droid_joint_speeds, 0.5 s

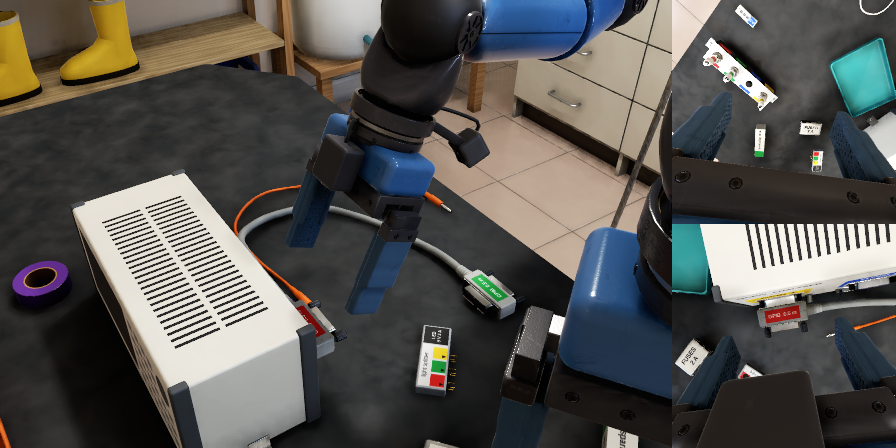R joints -1 -7 114 -7 -83 16, 479 -238 118, 41 -11 -91, -27 -96 0, 94. L joints -16 37 79 0 -114 -146, 614 65 240, 3 -1 -100, 32 -95 2, 94. Torso joints 763. Camera 808 83 513, -58 -55 -61, -68 74 -2

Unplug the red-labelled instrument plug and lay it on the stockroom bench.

[0.02, 0.05, -0.26, 0.00, 0.22, 0.00, 0.24, 0.00, 0.00, 0.00, 0.00, 0.00, 0.00, 0.00, 0.000]
